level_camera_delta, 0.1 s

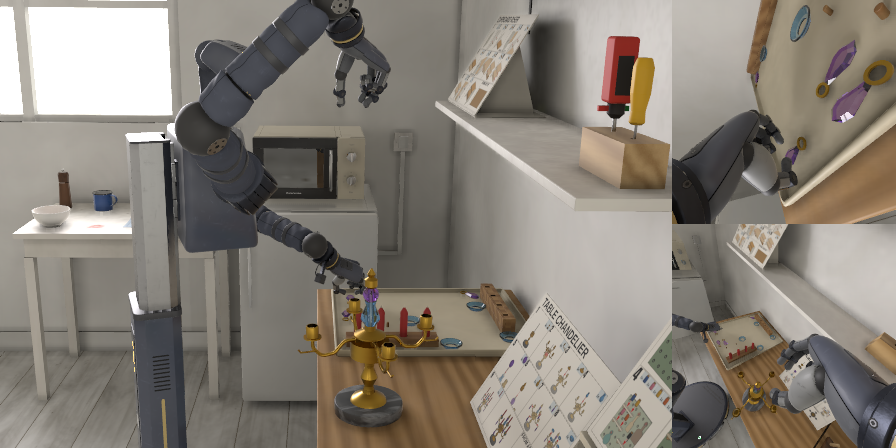R 34 143 1410, -19 94 28, 83 0 56, 38, tips 15 21 124, 24 73 125, 7 73 125, -10 40 66, -22 39 59. L 52 797 2133, 1 87 50, -100 0 2, 13, tips 17 -27 106, 17 -65 108, 6 -43 75, -10 -40 67, -21 -39 59. Base. Camera 829, 0 26 97, 100 -1 0

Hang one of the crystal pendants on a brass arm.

R500500500500500500501t500500500i500500500r500500500l500500500 L499512501500499501499t500499500i500500500m500500499r500500499l501500500 B500500500
